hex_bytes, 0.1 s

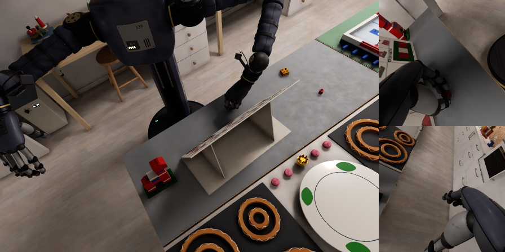R -504 461 264, 0 100 0, 29 0 -96, 96, tips 15 -12 123, 21 106 124, 4 106 125, -13 107 122, -28 104 102. L 66 772 600, 0 100 0, 87 0 50, 11, tips 15 -33 124, 24 -58 125, 7 -60 125, -10 -40 66, -21 -39 59. Base. Camera 796, -15 83 54, 98 17 0

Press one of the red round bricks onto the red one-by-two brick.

800800800800800800000800800800800800800800800800800800800800800800800800800800800800FFF8067C77F68008008007FA81C7FE8008007F3800800800800800800
